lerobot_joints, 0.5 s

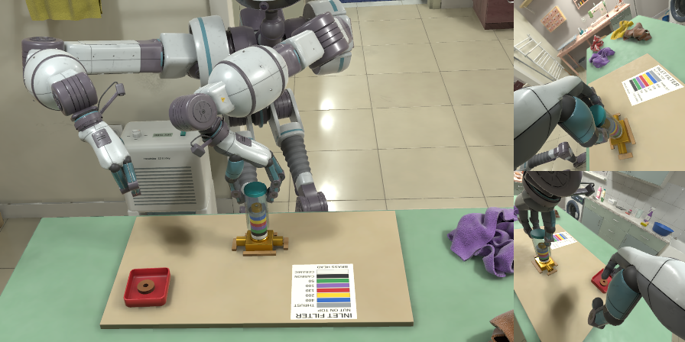R joints 2 105 46 98 110 -59 12, 735 -469 200, -3 23 -97, 98 18 1, 30, tips 24 24 133, 25 93 135, 8 54 93. L joints 151 -15 -112 49 103 -115 139, 806 -195 168, -1 0 -100, -8 -100 0, 46, tips 22 -26 153, 34 -92 154, 9 -93 154. Torso joints 271. Camera 2145 -396 1103, -83 13 -54, 20 98 -8
{"right_j1.pos": 2.2, "right_j2.pos": 105.3, "right_j3.pos": 45.8, "right_j4.pos": 97.7, "right_j5.pos": 110.0, "right_j6.pos": -59.4, "right_j7.pos": 11.7, "right_grip.pos": 25, "right_thumb_x.pos": 24.3, "right_thumb_y.pos": 23.7, "right_thumb_z.pos": 133.4, "right_index_x.pos": 24.7, "right_index_y.pos": 93.1, "right_index_z.pos": 134.7, "right_middle_x.pos": 8.2, "right_middle_y.pos": 54.1, "right_middle_z.pos": 93.0, "left_j1.pos": 150.7, "left_j2.pos": -15.5, "left_j3.pos": -111.6, "left_j4.pos": 48.7, "left_j5.pos": 102.7, "left_j6.pos": -115.5, "left_j7.pos": 138.9, "left_grip.pos": 38, "left_thumb_x.pos": 21.7, "left_thumb_y.pos": -26.3, "left_thumb_z.pos": 153.3, "left_index_x.pos": 33.8, "left_index_y.pos": -92.0, "left_index_z.pos": 154.4, "left_middle_x.pos": 9.1, "left_middle_y.pos": -92.9, "left_middle_z.pos": 154.4, "t1.pos": 270.6}

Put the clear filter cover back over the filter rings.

{"right_j1.pos": 2.2, "right_j2.pos": 105.3, "right_j3.pos": 45.8, "right_j4.pos": 97.7, "right_j5.pos": 110.0, "right_j6.pos": -59.4, "right_j7.pos": 11.6, "right_grip.pos": 25, "right_thumb_x.pos": 24.3, "right_thumb_y.pos": 23.7, "right_thumb_z.pos": 133.4, "right_index_x.pos": 24.7, "right_index_y.pos": 93.1, "right_index_z.pos": 134.6, "right_middle_x.pos": 8.0, "right_middle_y.pos": 54.2, "right_middle_z.pos": 92.3, "left_j1.pos": 147.7, "left_j2.pos": -14.7, "left_j3.pos": -109.2, "left_j4.pos": 50.2, "left_j5.pos": 99.3, "left_j6.pos": -115.5, "left_j7.pos": 141.0, "left_grip.pos": 26, "left_thumb_x.pos": 23.5, "left_thumb_y.pos": -44.1, "left_thumb_z.pos": 150.1, "left_index_x.pos": 32.7, "left_index_y.pos": -82.9, "left_index_z.pos": 153.8, "left_middle_x.pos": 9.0, "left_middle_y.pos": -84.8, "left_middle_z.pos": 152.5, "t1.pos": 270.2}
